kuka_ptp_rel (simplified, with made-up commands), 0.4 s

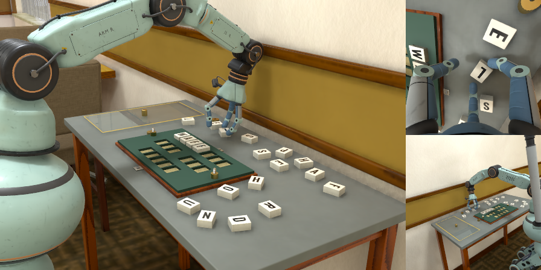R joints 5 57 54 10 75 27, 577 -9 32, -25 18 -95, 78 -55 -31, 61, tips 0 -39 146, 33 19 147, -33 19 147. Torso joints 240. Base. Camera -434 -941 498, 66 67 -34, 71 -71 0

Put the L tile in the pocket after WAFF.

PTP_REL {A1 0.01, A2 0.56, A3 -0.06, A4 0.03, A5 -0.49, A6 -0.10}
GRIP(33.4)
SET_thumb({thumb_x 0.0, thumb_y 14.3, thumb_z 0.1})
SET_index({index_x -13.7, index_y -7.7, index_z 0.1})
SET_middle({middle_x 13.6, middle_y -8.0, middle_z 0.1})
